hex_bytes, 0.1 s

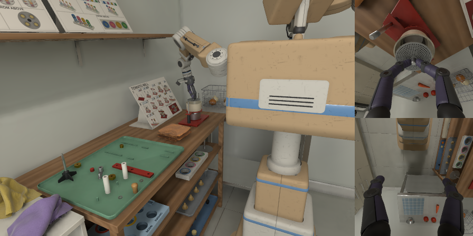R 527 190 1044, 0 100 0, -88 0 47, 126, tips 0 -74 146, 0 74 147. L 88 352 1424, 23 97 9, -35 0 94, 6, tips 0 11 146, 0 -12 146. Base. Camera 518, -2 33 94, 100 5 0

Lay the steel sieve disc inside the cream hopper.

80080080080080080000080080080080080080080080480F7F880C7F4FFF800800800800800800800800800
